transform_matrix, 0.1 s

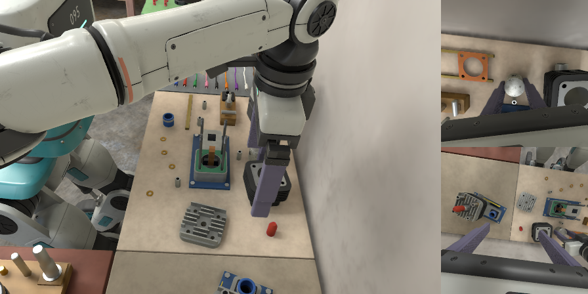R 500 -280 256, 0 0 -100, 0 100 0, 128. L 554 -8 28, 0 0 -100, 27 -96 0, 47. Base. Camera 417 -621 644, 4 71 -70, 100 2 8
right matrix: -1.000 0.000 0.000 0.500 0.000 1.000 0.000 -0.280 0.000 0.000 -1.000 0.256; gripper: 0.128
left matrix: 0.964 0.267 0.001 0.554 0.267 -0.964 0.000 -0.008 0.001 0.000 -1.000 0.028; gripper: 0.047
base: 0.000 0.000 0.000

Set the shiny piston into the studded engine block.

left matrix: 0.964 0.267 0.000 0.554 0.267 -0.964 0.000 -0.008 0.000 0.000 -1.000 0.038; gripper: 0.034
